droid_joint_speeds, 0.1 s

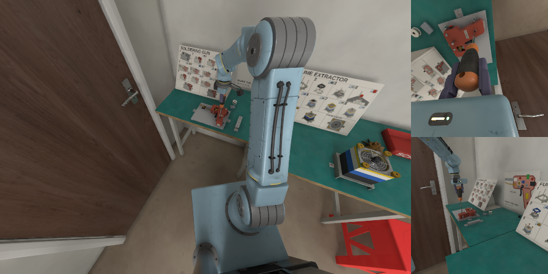R joints 3 28 5 99 -20 62 -71, 569 4 210, 1 0 -100, -84 54 -1, 33. Torso joints 512. Head -9 55. Camera 11 174 689, 57 -9 -82, -15 -99 0

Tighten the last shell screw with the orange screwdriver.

[-0.37, 0.06, -0.47, -0.10, 0.25, 0.06, 1.79, 1.00, 0.000, 0.00, 0.00]
